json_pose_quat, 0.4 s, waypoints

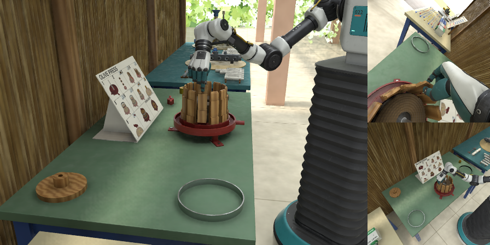R 613 -305 217, 2 0 -100, 78 63 1, 0, tips 15 36 124, 16 56 124, 7 45 62, -10 42 56, -22 42 51. Base. Camera 1448 627 560, -58 -73 -36, -78 62 0
{"arm": {"position": [0.613, -0.305, 0.217], "rotation": [0.008, 0.432, 0.902, 0.003], "gripper": 0.000, "thumb": [0.015, 0.036, 0.124], "index": [0.016, 0.056, 0.124], "middle": [0.007, 0.045, 0.062], "ring": [-0.010, 0.042, 0.056], "little": [-0.022, 0.042, 0.051]}, "base": [0.000, 0.000, 0.000]}

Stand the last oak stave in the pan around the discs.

{"arm": {"position": [0.612, -0.307, 0.216], "rotation": [0.013, 0.430, 0.903, 0.004], "thumb": [0.016, 0.046, 0.121], "index": [0.018, 0.047, 0.122], "ring": [-0.010, 0.041, 0.057], "little": [-0.021, 0.040, 0.052]}}
